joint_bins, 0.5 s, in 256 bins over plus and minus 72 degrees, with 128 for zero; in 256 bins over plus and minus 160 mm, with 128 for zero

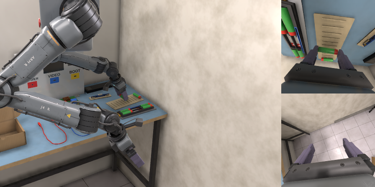R joints -55 6 24 131 -40 -37 -156, 218 -317 203, 53 11 -84, 16 -99 -3, 94. L joints -25 14 14 93 -14 -48 30, 322 441 53, 35 18 -92, -39 92 3, 64. Torso joints 657. Base. Camera -37 -1276 969, 24 86 -45, 97 -24 6

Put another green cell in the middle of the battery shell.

128 128 128 128 128 128 128 255 134 151 101 136 121 114 98 147 128 128 128 128
